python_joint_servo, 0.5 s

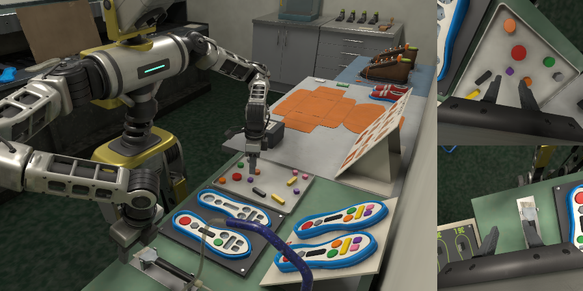R joints 91 66 -112 112 -86 83 -140, 326 -306 926, -29 -3 -96, -8 100 0, 50. L joints 37 57 -64 124 56 -88 89, 317 217 866, 0 0 -100, -46 89 0, 37. Torso joints 478. Base. Camera 806 -603 1512, -53 68 -51, 79 61 -1
right.servo_j([1.587, 1.144, -1.958, 1.949, -1.506, 1.451, -2.440])
right.gripper.move(0.050)
left.servo_j([0.651, 0.994, -1.123, 2.171, 0.986, -1.534, 1.553])
left.gripper.move(0.037)
torso.move(0.478)
base.move(0.000, 0.000, 0.000)

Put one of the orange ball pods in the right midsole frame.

right.servo_j([1.584, 1.142, -1.959, 1.948, -1.509, 1.448, -2.439])
left.servo_j([0.591, 1.175, -1.126, 2.178, 1.010, -1.382, 1.453])
torso.move(0.479)
